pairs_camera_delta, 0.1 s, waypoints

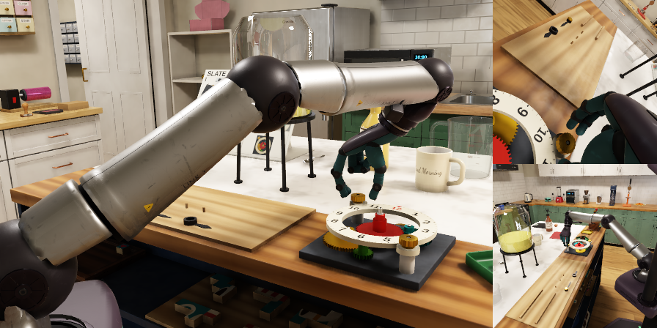R 214 51 907, 4 97 25, -84 -10 54, 38, tips 14 20 124, 24 73 126, 6 73 125, -10 40 66, -21 39 59. Base. Camera 359, -3 -97 -25

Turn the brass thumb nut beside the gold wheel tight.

position x=+0 y=+1 z=-2 rotation rx=-0.4 ry=-8.5 rz=-1.6 grip=+1 thumb thumb_x=+0 thumb_y=+0 thumb_z=+0 index index_x=+0 index_y=+0 index_z=+0 middle middle_x=+0 middle_y=+0 middle_z=+0 ring ring_x=+0 ring_y=+0 ring_z=+0 little little_x=+0 little_y=+0 little_z=+0 | base forward=+0 left=+0 turn_left=+0.0
